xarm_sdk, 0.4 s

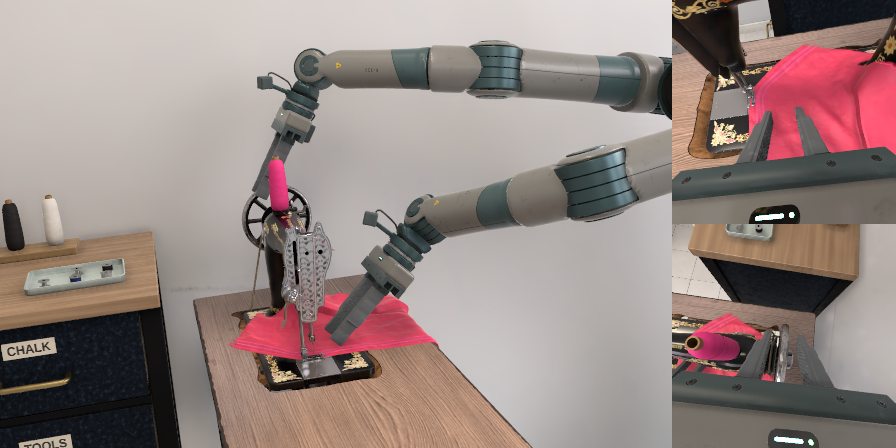R 923 -294 998, 50 0 -87, 0 -100 0, 42. L 847 -38 778, 71 -1 -71, -1 -100 1, 38. Camera 1127 1382 1334, -20 -95 -24, -97 22 -8
right.set_servo_cartesian([922.5, -294.4, 997.8, -179.7, -30.1, -0.4])
right.set_gripper_position(279)
left.set_servo_cartesian([846.7, -38.5, 777.7, 179.6, -45.1, -0.1])
left.set_gripper_position(252)

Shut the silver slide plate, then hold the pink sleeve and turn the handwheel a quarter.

right.set_servo_cartesian([923.3, -294.4, 996.1, -179.7, -30.1, -0.5])
right.set_gripper_position(239)
left.set_servo_cartesian([846.3, -37.7, 772.6, 179.3, -44.5, 0.2])
